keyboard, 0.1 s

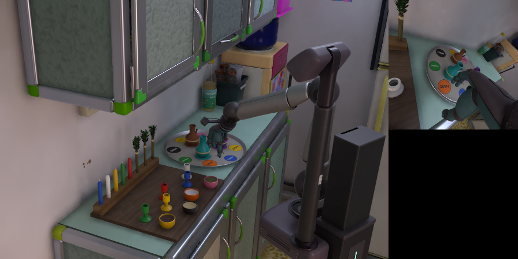R 110 874 1751, 0 100 0, -32 -1 95, 69, tips 15 5 125, 24 89 126, 6 88 125, -10 40 66, -22 39 59. Base. Camera 976, 1 41 91, 100 -3 0

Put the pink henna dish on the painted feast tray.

> a4 f5 s23 x1
